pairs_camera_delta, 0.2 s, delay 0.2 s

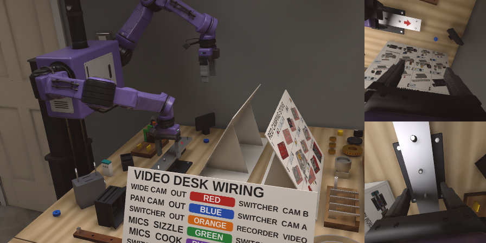R -53 128 1496, 8 92 38, -93 -7 37, 72. L 112 -189 1556, 8 92 37, 38 -37 85, 94. Base. Camera 755, -8 -92 -37

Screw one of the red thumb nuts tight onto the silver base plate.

R: position x=+13 y=-13 z=-65 rotation rx=-0.7 ry=-8.3 rz=-3.5 | L: position x=+0 y=+0 z=+0 | base forward=+0 left=+0 turn_left=+0.0
